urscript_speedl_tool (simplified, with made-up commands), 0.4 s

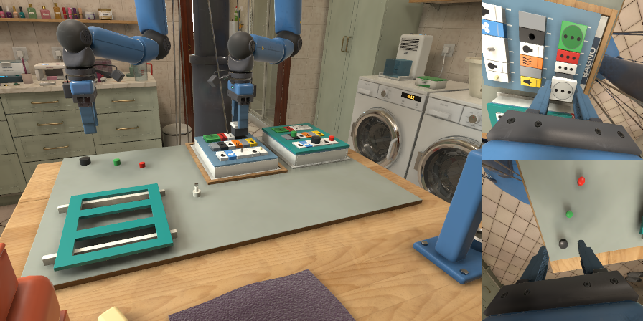R -400 263 790, 0 100 0, 34 0 -94, 58. L 1 283 911, 0 100 0, -35 0 94, 43. Base. Camera 386, 1 41 91, 100 -2 0

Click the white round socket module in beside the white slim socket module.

right: speedl(in_tool([0.000, 0.000, 0.000, 0.00, 0.00, 0.00]), a=5)
right: rq_move(98)
left: speedl(in_tool([0.000, 0.001, 0.079, 0.00, 0.00, 0.00]), a=5)
left: rq_move(172)
set_base([0.000, 0.000, 0.000])
